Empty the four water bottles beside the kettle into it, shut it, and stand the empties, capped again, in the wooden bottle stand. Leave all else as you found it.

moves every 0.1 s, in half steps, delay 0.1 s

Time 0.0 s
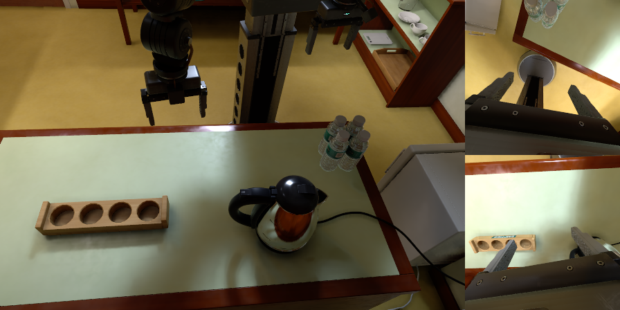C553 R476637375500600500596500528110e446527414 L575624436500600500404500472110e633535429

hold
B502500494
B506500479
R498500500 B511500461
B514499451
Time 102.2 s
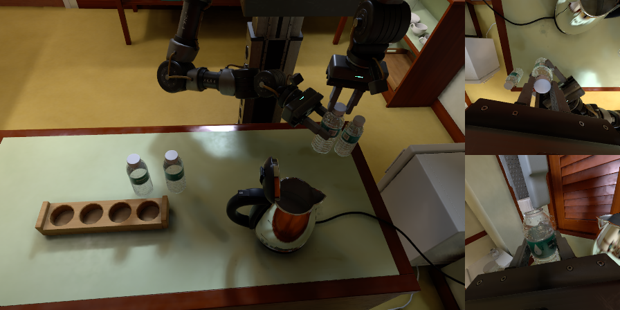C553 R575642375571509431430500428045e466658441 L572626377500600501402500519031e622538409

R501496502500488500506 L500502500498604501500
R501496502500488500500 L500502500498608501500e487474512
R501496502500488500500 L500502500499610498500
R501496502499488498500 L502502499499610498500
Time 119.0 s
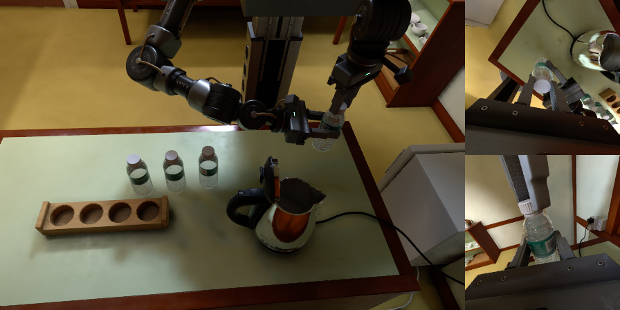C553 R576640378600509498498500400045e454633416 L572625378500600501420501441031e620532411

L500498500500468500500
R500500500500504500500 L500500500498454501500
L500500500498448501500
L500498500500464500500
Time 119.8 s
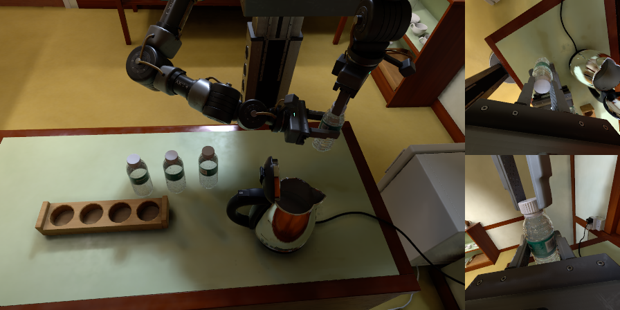C553 R576640378600509496496500400045e454633417 L572625378500600501444501417031e621534410

R502500499500512500500 L500498500498442501500e503506497
R500500500500516500500 L500500500500416500500
R500500500500518500500 L500498500498398499500
R499500498500520500500 L500498500498388499500e503508497
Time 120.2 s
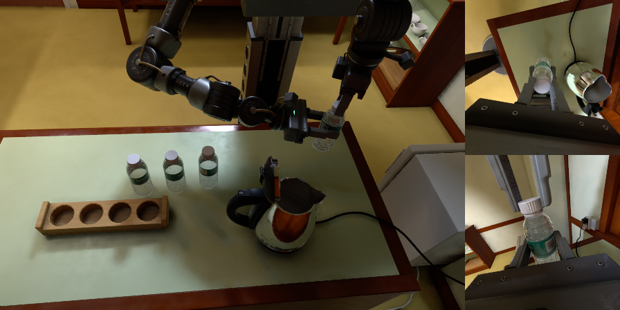C553 R576640378599509487487500401045e453636420 L572625378500600501488501401031e622537409

R499500498500522500500 L500498500498388499500
R500500500498522501500 L500498500498388499500e498498501
R500500500499522502500 L500498500498386499500e500498500
R500500500501520502500 L502498499499388498500e499494502
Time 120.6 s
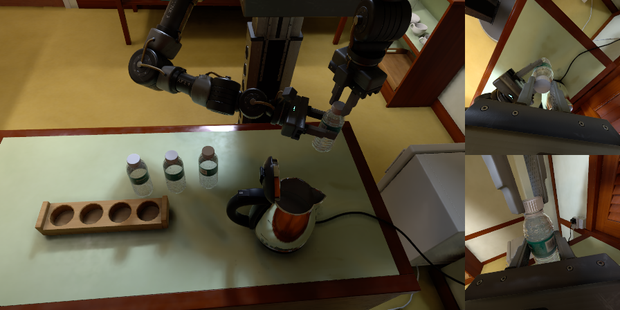C553 R576640377595508471471501404045e453641425 L572625378500600501565501424031e623538409

R500500500498520501500 L502500499499388498500e496498501
R500500500498520501500 L501498498499388498500e497494503
R498500501498522501500 L502498499499386498500e498498501
R498500501498522501500 L502498499499386498500e496498501
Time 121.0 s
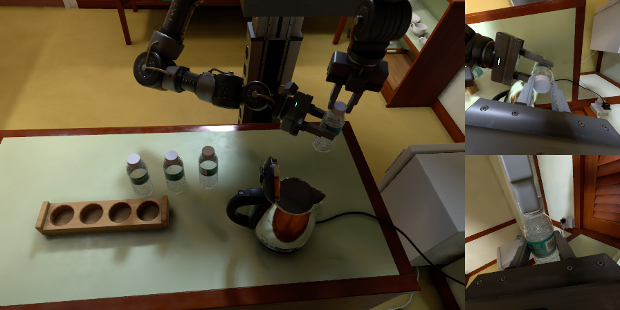C553 R576641376590509457457501410045e455646430 L572625378499600501600501495031e623538409

R498500501498522501500 L502498499499386498500e498500501
R498500501496520501500 L502498499499388496500e496498501
R498500501496520499500 L502498499499388496500e497494503
R498500499498522499500 L502498499499388498500e498498501
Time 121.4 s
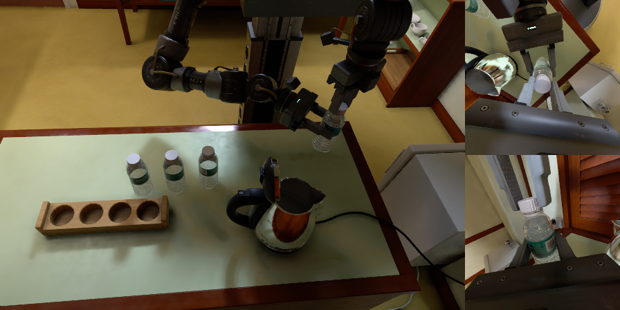C553 R575641375581509442442501419045e460652436 L572625378500600501563500578031e623538409

R498498499498522501500 L502498499499388498500e498498501
R498500499498522501500 L502498501499386498500e498500501
R498500499498522499500 L502498501499386498500e498498501
R498500499500522500500 L502498501499388498500e500500500
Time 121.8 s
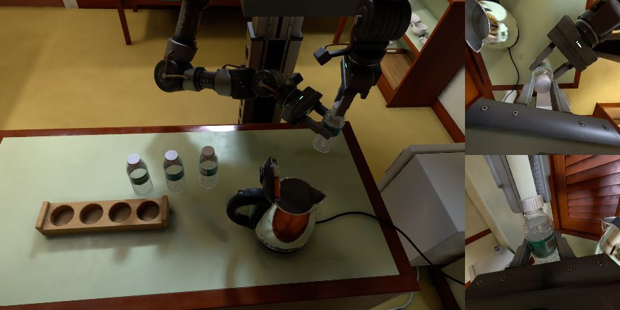C553 R575641375572509431431500428045e469660444 L572625378500600500496500600031e622538409

R496500499500522500500 L502498499500390500500e500498500
R496500499499518498500 L501498502500402500500e501498502
R502496499499516498500e526502489 L502498501500416500500
R504496501499514498500e495462412 L501498502500426500500e503506497
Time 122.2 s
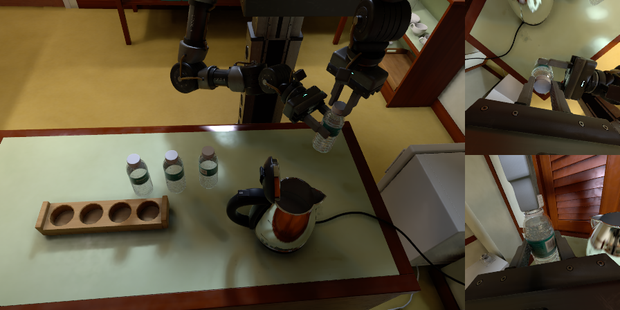C553 R574641375562509422422500438045e477664449 L572625378500600500428500570031e623538409

R504498501501512498500e492426357 L500500500500430500500e500498500
R499502498502512499500e508406340 L497502497498434501500
R499502496501512502500e540396350 L498500499499438502500e508506498
R496504495499510502500e548410387 L500500500499450502500
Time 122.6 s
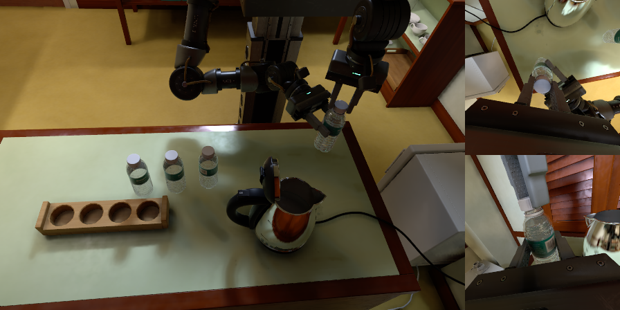C553 R574641375554509416416502446045e479646419 L572625378501600500403501526031e622539408

R497506497 L501500502499474502500
R498506501 L499500502500492500500
L497498503
R498498501500500500500
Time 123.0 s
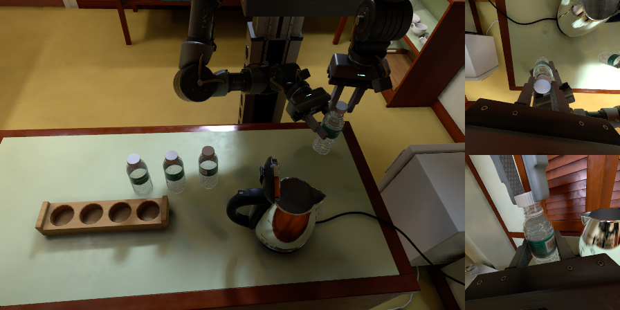C553 R574643375551509414414501449045e483641413 L572624378500600500400500509031e623539408

hold
hold
hold
hold
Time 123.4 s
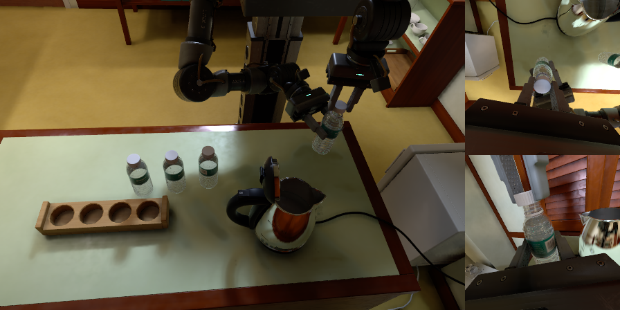C553 R574643374551509414414500449045e483641413 L572624378501600500400500509031e623539408

L501488502500502500500
L509476504500504500500
R500498492501500496500 L530466511500510500500
R497496480506500490500e485490492 L553462519500516500500
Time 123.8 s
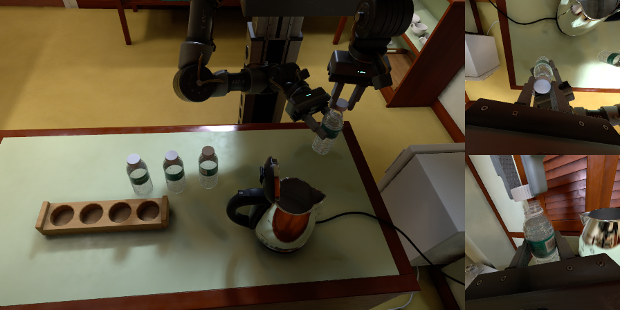C553 R574643374551509414414502449045e482640413 L575620379501600500401501513031e626536409

R494492464511500480500e467488494 L574468528500524500500
R492490448515500473500e455484496 L587474530500530500500e584460533
R489490439518500468500e453470486 L588478532500530500500e578454541
R488490435520498468500e456460477 L581480532502528499500e571464541
